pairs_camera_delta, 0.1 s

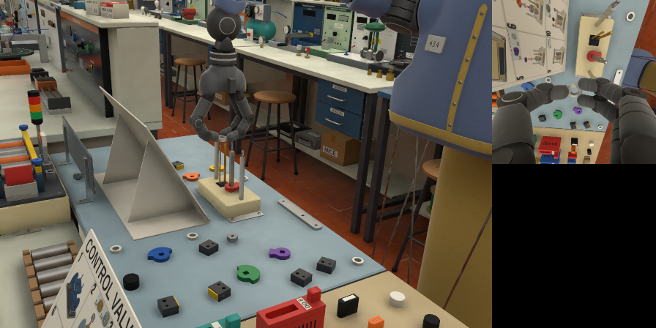R -58 -58 1129, -4 93 36, 86 -15 49, 13, tips 0 -20 158, 15 16 160, -15 16 160. Base. Camera 567, 3 -93 -37

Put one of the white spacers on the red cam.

position x=+13 y=-18 z=+39 rotation rx=+0.7 ry=+1.1 rz=-0.2 grip=-13 thumb thumb_x=+0 thumb_y=+3 thumb_z=-1 index index_x=+0 index_y=-4 index_z=-3 middle middle_x=+0 middle_y=-5 middle_z=-2 | base forward=+0 left=+0 turn_left=+0.0
